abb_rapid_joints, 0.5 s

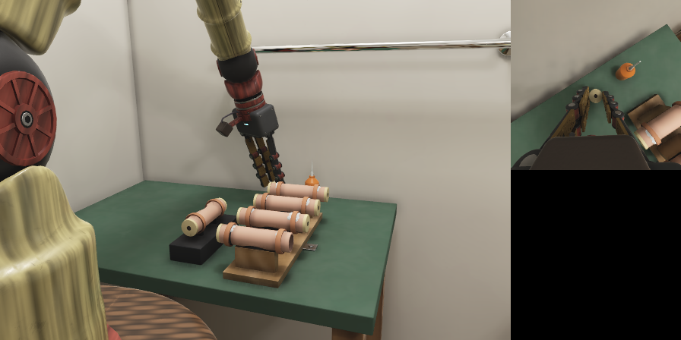R joints 15 34 25 73 -21 33 54, 742 -253 58, 21 -27 -94, -80 -60 -1, 27. Torso joints 152. Camera -233 -183 336, 97 -3 -26, -4 -100 -2
MoveAbsJ [15.4,33.8,24.8,73.4,-21.4,33.4,54.3], vmax, fine, tool0;
g_MoveTo 27.4;
Set_torso [152.3];

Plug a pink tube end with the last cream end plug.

MoveAbsJ [24.5,28.6,19.4,76.4,3.4,57.4,42.3], vmax, fine, tool0;
g_MoveTo 17.8;
